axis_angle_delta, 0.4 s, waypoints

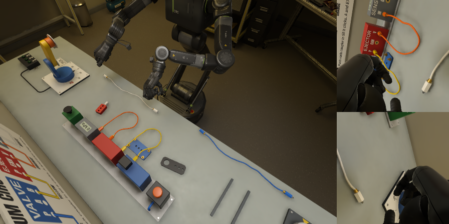R 575 -220 104, 13 -48 -86, 97 26 0, 15, tips 18 26 107, 17 68 108, 6 43 74, -10 40 66, -21 39 59. L 573 221 104, 13 48 -87, -97 26 0, 15, tips 17 -26 107, 17 -69 108, 6 -44 74, -10 -40 66, -22 -39 60. Base. Camera 962 642 796, -43 -37 -82, -64 77 -1

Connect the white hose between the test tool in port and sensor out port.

right position: 0.2 0.0 -0.8; rotation: -0.76 -0.04 -0.65 2.7; gripper: 1.4; thumb: 0.0 0.2 0.0; index: 0.0 -0.2 -0.1; middle: 0.0 0.0 0.0; ring: 0.0 0.1 -0.1; little: 0.1 0.0 -0.1
left position: 0.2 0.1 -0.9; rotation: 0.76 0.00 0.65 2.7; gripper: 1.4; thumb: 0.0 -0.1 0.0; index: 0.0 0.2 -0.1; middle: 0.0 0.0 0.0; ring: 0.0 0.0 0.0; little: 0.1 -0.1 0.0
base: 0.0 -0.1 0.0
